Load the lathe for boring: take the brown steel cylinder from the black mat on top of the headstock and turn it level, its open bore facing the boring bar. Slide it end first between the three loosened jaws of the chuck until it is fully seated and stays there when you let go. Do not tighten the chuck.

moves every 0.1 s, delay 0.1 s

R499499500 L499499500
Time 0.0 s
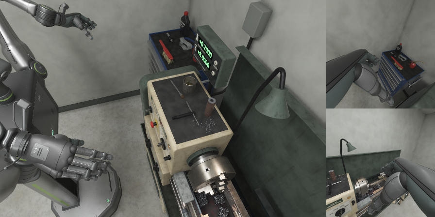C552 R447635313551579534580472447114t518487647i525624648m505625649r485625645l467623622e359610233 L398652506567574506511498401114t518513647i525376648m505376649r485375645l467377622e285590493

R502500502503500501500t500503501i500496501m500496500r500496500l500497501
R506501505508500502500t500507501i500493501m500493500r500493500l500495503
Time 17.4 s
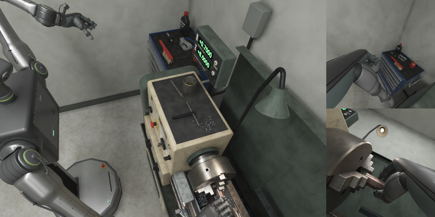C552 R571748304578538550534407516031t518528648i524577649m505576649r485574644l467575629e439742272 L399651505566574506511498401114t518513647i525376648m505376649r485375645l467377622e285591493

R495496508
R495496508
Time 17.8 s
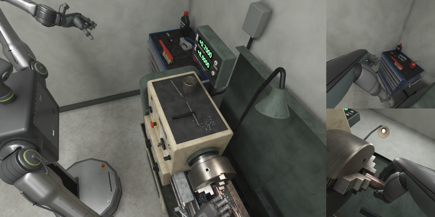C552 R570747307578538550534408517031t517528648i524577649m505577649r486575644l467575629e438743272 L399651505566574506511498401114t518513647i525376648m505376649r485375645l467377622e285591493

R495496507
R495496508t504540485i500483495
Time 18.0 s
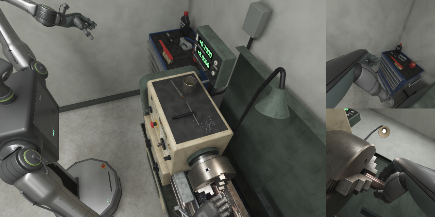C552 R570747308578538550534408517031t517528648i524577649m505577649r486575644l467575629e437744272 L399651505566574506511498401114t518513647i525376648m505376649r485375645l467377622e285591493

R495496507
hold
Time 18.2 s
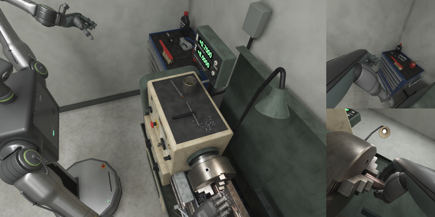C552 R569747309578538550534408517031t517529648i525578649m505577649r486575644l467575629e437744272 L399651505566574506511498401114t518513647i525376648m505376649r485375645l467377622e285591493

R497496503
hold
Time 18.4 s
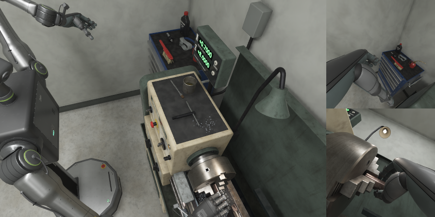C552 R569747310578538550534408517031t517529648i525578649m505577649r486575644l467575629e437745272 L399651505566574506511498401114t518513647i525376648m505376649r485375645l467377622e285591493

hold
hold
R498497501t503527493i500488497m500496499r500498499
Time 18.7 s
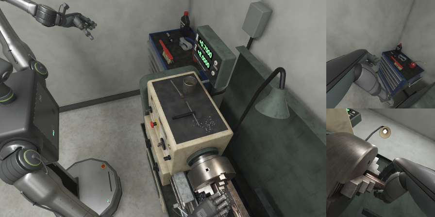C552 R569747310578538550534408517031t517529648i525578649m505577649r486575644l467575629e437745272 L399651505566574506511498401114t518513647i525376648m505376649r485375645l467377622e285591493

Rt501506499i500497500m500499500r500499500
Rt500499500i500501500m500501500r500501500
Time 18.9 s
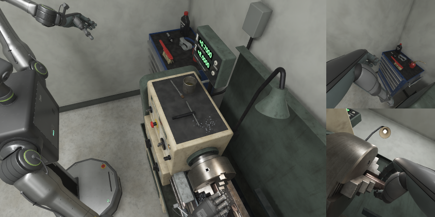C552 R569747310578538550534407517032t518527648i525578650m505577649r486575644l467575629e437745272 L399651505566574506511498401114t518513647i525376648m505376649r485375645l467377622e285591493

Rl500501500
Rt500502499i500502500m500502500r500502500l500502500
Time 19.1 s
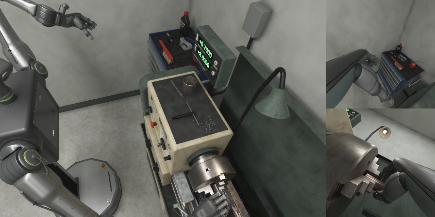C552 R569747310578538550534407517035t517524649i525578649m505577649r486576644l467575629e437745272 L398651505566574506511498401114t518513647i525376648m505376649r485375645l467377622e285591493

Rt500503499i500503500m500502500r500502500l500502500
Rt500501499i500506500m500504500r500504500l500504500
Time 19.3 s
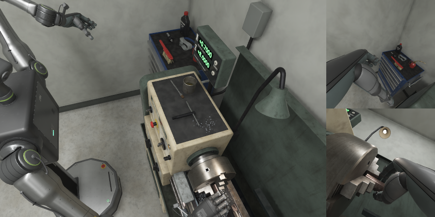C552 R569747310578538550534407517037t517523648i525578649m505578649r486577644l467576629e437745272 L398651505566574506511498401114t518513647i525376648m505376649r485375645l467377622e285591493

Rt501499499i500510500m500507500r500508500l500510500
Rt501497500i500513500m500509500r500511500l500514501
